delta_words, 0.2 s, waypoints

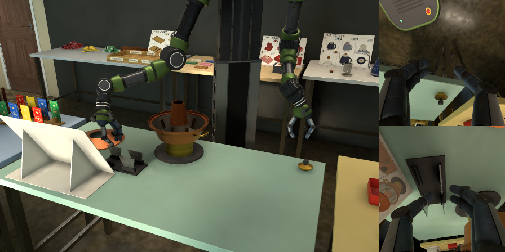R -337 633 1310, 30 95 -5, 39 -7 92, 30, tips 0 -24 146, 12 23 146, -12 23 147. L 534 673 1442, -5 97 -22, 97 0 -24, 48, tips 0 33 146, 12 -32 146, -12 -32 147. Base. Camera 736, 0 40 92, 100 1 0

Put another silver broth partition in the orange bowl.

R down 9 away 1 tipaway 0 close 8t500505500i500496500m500495500 L right 0 close 1t500500500i500500500m500500500 B500500500
